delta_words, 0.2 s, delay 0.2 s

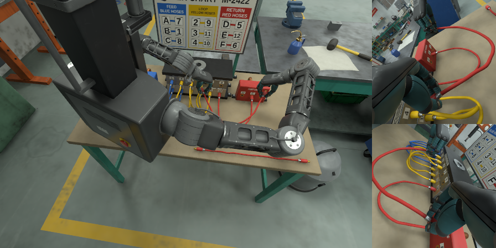R 397 667 660, 0 100 7, -89 -3 45, 11, tips 16 31 126, 24 56 126, 6 57 126, -10 44 56. L 90 667 682, 0 100 7, -97 2 -25, 11, tips 14 -31 125, 23 -56 126, 6 -58 126, -10 -43 56. Base. Camera 1652, 0 82 58, 100 0 0

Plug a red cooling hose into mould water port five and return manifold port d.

R left 59 up 15 away 37 ccw 16 close 11t500518495i498491497m500491496r500500500 L right 34 up 15 away 46 cw 19 close 11t502482495i499507497m499510496r500500500
